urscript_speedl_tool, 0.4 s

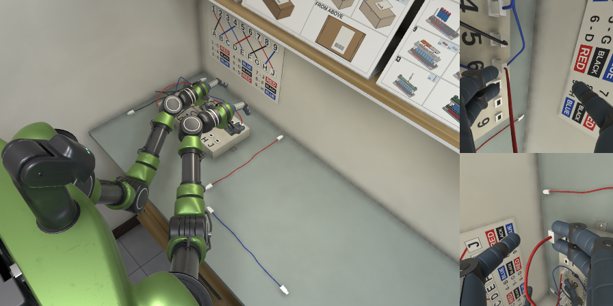R 43 1015 1024, 59 65 49, -49 76 -42, 37, tips 0 -28 146, 12 26 147, -12 26 147. L -46 1080 1216, 58 62 53, 45 -79 42, 86, tips 0 52 146, 12 -51 146, -12 -51 147. Base. Camera 1218, 0 76 65, 100 0 0

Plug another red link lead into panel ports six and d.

speedl(in_tool([0.038, 0.011, 0.010, 0.00, 0.00, 0.00]), a=5) # right
rq_move(181) # right
set_thumb([0.000, 0.000, 0.000]) # right
set_index([0.000, 0.000, 0.000]) # right
set_middle([0.000, 0.000, -0.003]) # right
speedl(in_tool([-0.092, 0.019, -0.175, -0.08, -0.06, 0.32]), a=5) # left
rq_move(82) # left
set_thumb([0.000, 0.000, 0.000]) # left
set_index([0.000, 0.000, 0.000]) # left
set_middle([0.000, 0.000, 0.000]) # left
set_base([0.000, 0.000, 0.000])
